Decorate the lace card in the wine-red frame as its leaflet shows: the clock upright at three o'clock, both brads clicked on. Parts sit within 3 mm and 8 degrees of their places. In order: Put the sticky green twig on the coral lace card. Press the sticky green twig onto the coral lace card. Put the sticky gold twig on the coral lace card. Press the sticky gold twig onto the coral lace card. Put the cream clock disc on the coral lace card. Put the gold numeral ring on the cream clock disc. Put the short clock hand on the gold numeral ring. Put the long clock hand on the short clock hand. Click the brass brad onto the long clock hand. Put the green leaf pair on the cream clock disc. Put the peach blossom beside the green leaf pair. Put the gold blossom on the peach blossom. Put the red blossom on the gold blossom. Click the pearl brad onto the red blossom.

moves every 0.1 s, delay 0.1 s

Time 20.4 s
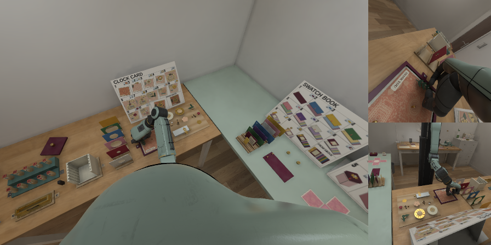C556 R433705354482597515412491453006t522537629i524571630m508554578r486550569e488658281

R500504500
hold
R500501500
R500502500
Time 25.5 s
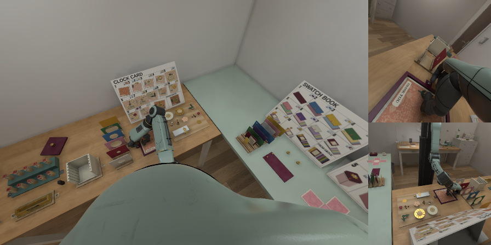C556 R432708347486599493413484454020t522529628i523583630m508553590r486549580e486656287

R504488505t500500501
R508488509t500501499
R511490512
R507494508
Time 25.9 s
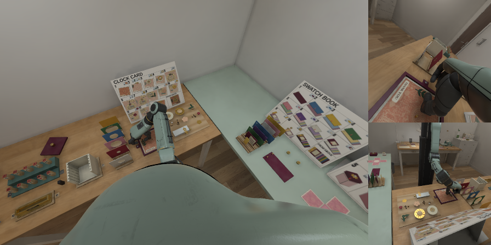C556 R434703350486599493413484454020t522529629i523583630m508553590r486549580e486655289

hold
hold
R503495500501503500500
R506491501502507501500
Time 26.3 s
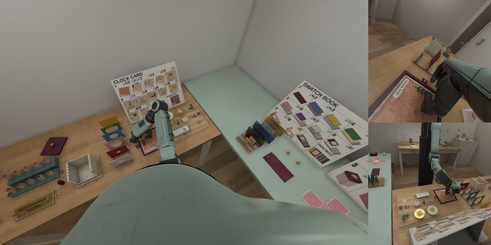C556 R436702351486599493412484454020t522529628i523583630m508553590r486549580e487654290

R511490501503514501500
R516492501504520502500
R520493502504524503500
R521495502504527503500
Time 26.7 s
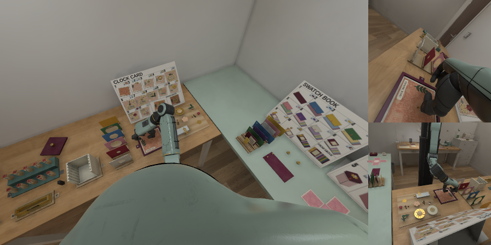C556 R441697352483598502404484476020t522529628i523583630m508553590r486549580e491658282

R521496502504528503500
R522497502504528503500
R522498503503528503500
R521498503503528503500
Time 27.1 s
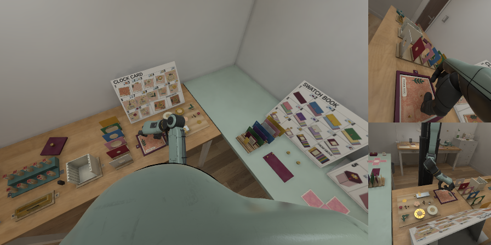C556 R451695354481597514404479518020t522529628i523583630m508553590r486549580e496664264

R521498503503528503500
R521499503502528504500
R521500504501528504500
R521500504500528503500
